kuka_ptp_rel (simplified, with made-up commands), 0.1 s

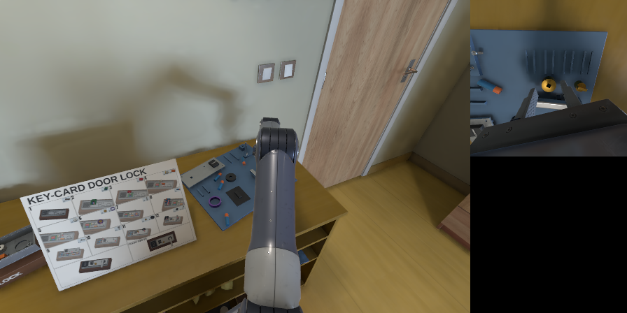R joints 40 70 38 0 72 27, 552 -411 52, 0 1 -100, -92 -38 0, 48. Torso joints 478. Base. Camera 13 105 734, 64 -43 -64, -55 -83 0

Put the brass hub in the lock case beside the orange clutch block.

PTP_REL {A1 0.00, A2 0.25, A3 0.03, A4 0.00, A5 -0.28, A6 0.00}
